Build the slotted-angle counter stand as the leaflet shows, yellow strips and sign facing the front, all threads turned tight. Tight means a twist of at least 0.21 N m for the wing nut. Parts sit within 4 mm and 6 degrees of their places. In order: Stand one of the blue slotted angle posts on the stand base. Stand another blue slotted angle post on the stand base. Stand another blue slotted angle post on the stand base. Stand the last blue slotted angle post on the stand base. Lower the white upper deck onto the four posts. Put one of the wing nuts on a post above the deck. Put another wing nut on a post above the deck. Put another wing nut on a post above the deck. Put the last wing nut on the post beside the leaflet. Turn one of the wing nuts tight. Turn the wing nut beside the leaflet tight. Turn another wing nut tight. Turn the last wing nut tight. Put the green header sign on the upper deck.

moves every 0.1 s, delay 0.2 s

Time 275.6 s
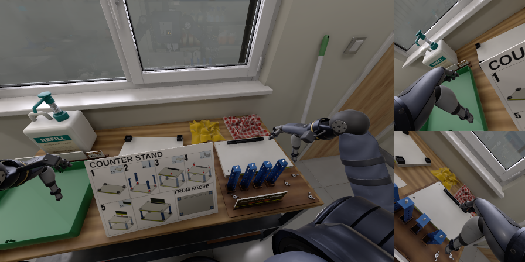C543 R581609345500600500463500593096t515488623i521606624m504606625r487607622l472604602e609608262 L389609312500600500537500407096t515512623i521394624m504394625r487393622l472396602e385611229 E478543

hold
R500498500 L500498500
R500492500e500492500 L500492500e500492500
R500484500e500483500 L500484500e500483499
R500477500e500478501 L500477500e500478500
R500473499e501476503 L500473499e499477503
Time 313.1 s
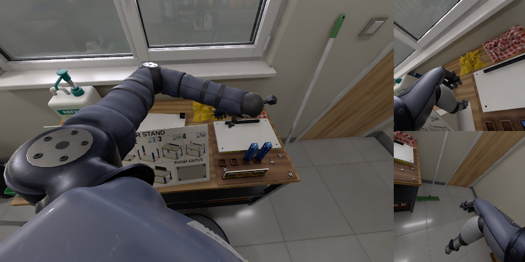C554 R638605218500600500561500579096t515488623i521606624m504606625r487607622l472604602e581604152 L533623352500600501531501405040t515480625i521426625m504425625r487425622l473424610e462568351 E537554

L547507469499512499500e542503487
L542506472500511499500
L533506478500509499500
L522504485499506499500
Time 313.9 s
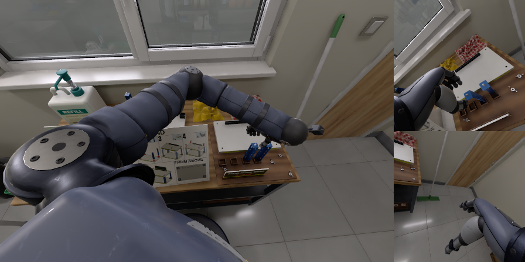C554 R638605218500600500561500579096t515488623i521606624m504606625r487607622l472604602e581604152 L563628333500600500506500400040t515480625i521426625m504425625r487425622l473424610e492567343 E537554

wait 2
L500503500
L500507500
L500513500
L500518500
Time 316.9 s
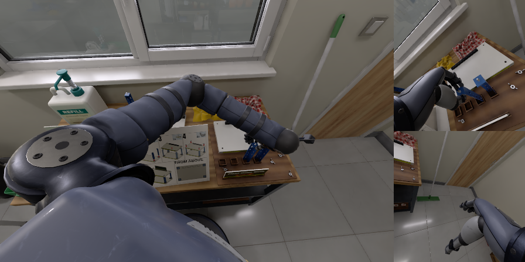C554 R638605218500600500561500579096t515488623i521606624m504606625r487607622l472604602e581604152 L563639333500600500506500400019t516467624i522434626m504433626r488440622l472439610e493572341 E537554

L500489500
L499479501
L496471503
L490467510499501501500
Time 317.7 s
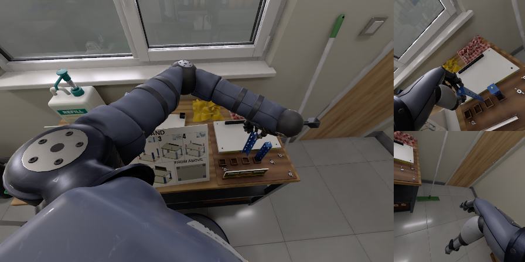C554 R638606218500600500561500579096t515488623i521606624m504606625r487607622l472604602e581604152 L557623339499600499505499400019t516467624i522434626m504434625r488440622l472439610e487564345 E537554

L459496542497502503500e450490512
L459499542497502503500e452493508
L459499542497502503500e452492505
L458499542498501503500e454492502
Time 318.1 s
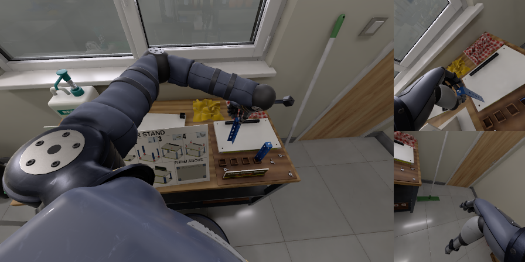C554 R638605218500600500561500579096t515488623i521606624m504606625r487607622l472604602e581604152 L541619356495600494502495400019t516467624i522434626m504434625r488440622l472439609e469558352 E537554

L458500543498501503500e457496499
L459500542498502502500e461495497
L459500542498502502500
L459499542498502503500
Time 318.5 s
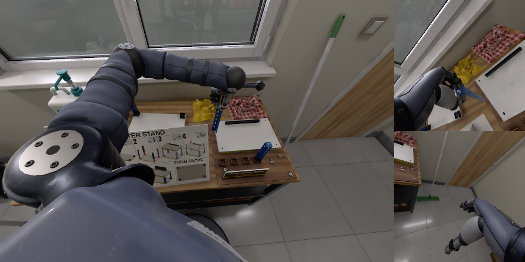C554 R638605218500600500561500579096t515488623i521606624m504606625r487607622l472604602e581604152 L523619374491599491500491400019t516467624i523434626m504434625r488440622l472439610e449556353 E537554

L459499542497501503500
L459499542497501503500
L458499542498502503500e481495495
L459500542498502503500
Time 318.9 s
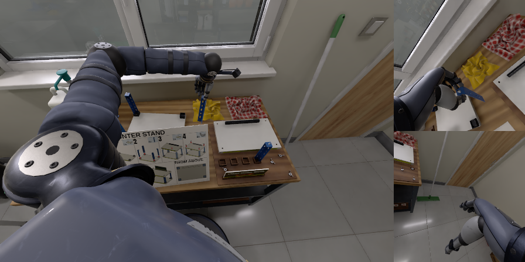C554 R638605218500600500561500579096t515488623i521606624m504606625r487607622l472604602e581604152 L506619392487598487498486401019t516467624i523434626m504434625r488440622l472439610e436554351 E537554

L461500540498502502500t505464482i497525490m501515494
L467505533499501502500
L474509527499501502500
L484512517
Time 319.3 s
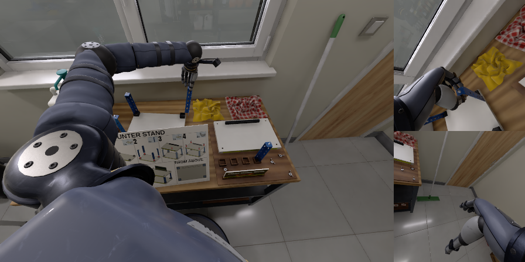C554 R638605218500600500561500579096t515488623i521606624m504606625r487607622l472604602e581604152 L487620411482597484496483402018t517467624i518434625m504435625r488440622l472439610e429554349 E537554

L492514508
L497512502
L500507500t500464482m500512495
L500503500
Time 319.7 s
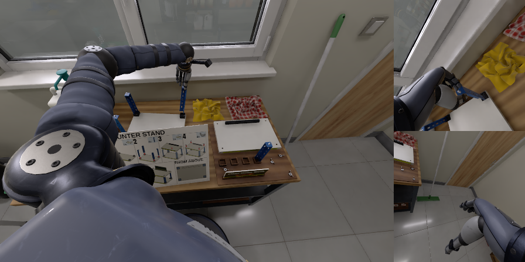C554 R638605218500600500561500579096t515488623i521606624m504606625r487607622l472604602e581604152 L482625416481597483495482402018t519467624i517434625m504436625r488440622l472439610e429556349 E537554

hold
Lt499464482
hold
L500500499
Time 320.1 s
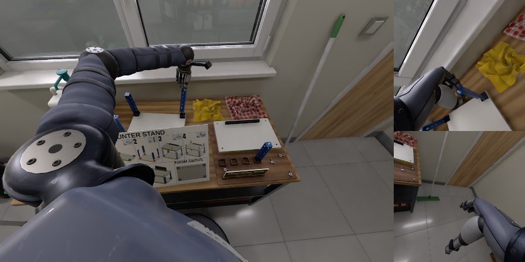C554 R638605218500600500561500579096t515488623i521606624m504606625r487607622l472604602e581604152 L482626416481597483495482402018t519467624i517434625m503436625r488440622l472439610e429557349 E537554

L501503499501501500500
L502506500502502501500t499464482
L503509502
L504509503501501500500
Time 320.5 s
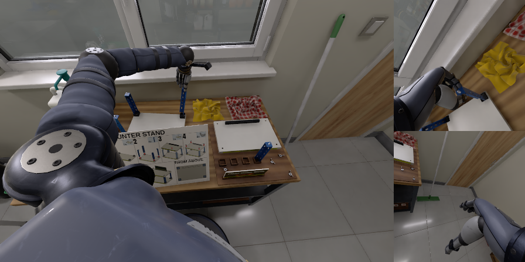C554 R638605218500600500561500579096t515488623i521606624m504606625r487607622l472604602e581604152 L482627416481597484494483402018t518467624i517434625m503436625r488440622l472439610e429557349 E537554

L505507504501501500500
L506504504t499464482e509499503
L502501501503500498500
L497499497505500495500
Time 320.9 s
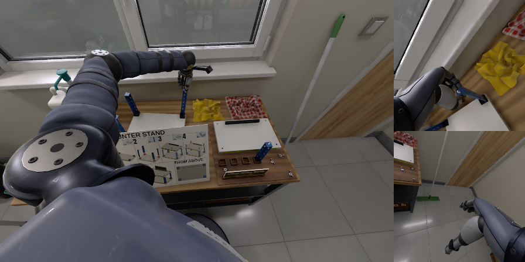C554 R638605218500600500561500579096t515488623i521606624m504606625r487607622l472604602e581604152 L484631417480597486493484402018t516467624i517434625m503435625r488440622l472439610e431558349 E537554

L489499491507500492500t502465483m502515493
L485498488509500490500
L484498487509500490500
L486500486508500490500
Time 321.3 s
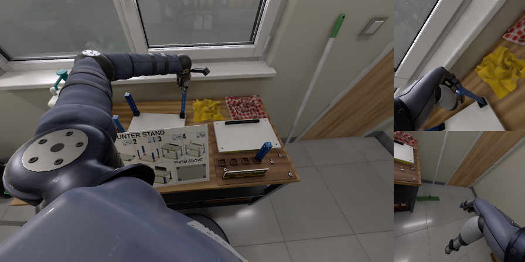C554 R638606218500600500561500579096t515488623i521606624m504606625r487607622l472604602e581604152 L482631416488599494492493401019t511467623i517434625m504433626r488440622l472439610e426558348 E537554

L489502489506500492500
L492504493504500495500t506466484i503525490m500517493
L496508496
L498512498
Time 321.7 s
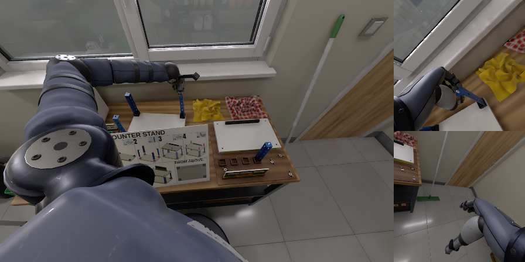C553 R638606218500600500561500579096t515488623i521606624m504606625r487607622l472604602e581604152 L477631412501600505492505400019t511467623i517434625m505433626r488440622l472439610e412558341 E537554

L499511500499500501500t505465483i498524491
L499507500498500502500
L499504500
L500501500
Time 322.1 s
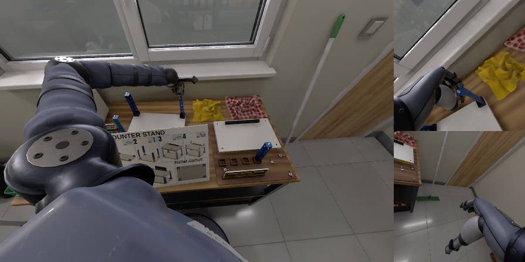C554 R638606218500600500561500579096t515488623i521606624m504606625r487607622l472604602e581604152 L476635410501600504492504400019t513467624i520434625m504433626r488440622l472439610e411559340 E537554

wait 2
Lt504473489i501519493m500512495
Lt501490497i501507498m500504498
Lt500501500i500499500m500499500r500499500l500499500
Lt500502500i499498500m500498500r500497500l500497500
Lt500503500i499497500m500497500r500496500l500496500
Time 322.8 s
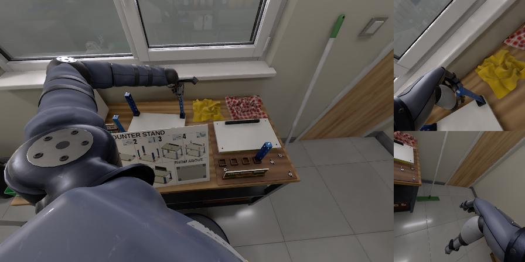C554 R638605218500600500561500579096t515488623i521606624m504606625r487607622l472604602e581604152 L476636410500600504492504400020t513468624i520434625m504433626r488440622l472439610e412559341 E537554

Lt500503500i499496500m500496500r500495500l500495500
Lt501510500i500493500m500494500r500490500l501490500
Lt502508500i501496500m500497500r500491500l500490500
Li502499500m500500499
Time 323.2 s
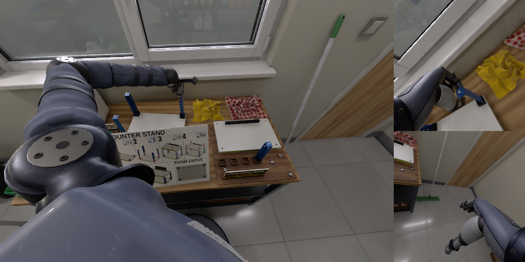C554 R638605218500600500561500579096t515488623i521606624m504606625r487607622l472604602e581604152 L476635410500600504492504400026t513471624i519430625m504430626r488436622l472435610e412559341 E537554

Li502502500
Lt501500500
L500495500
L501489499
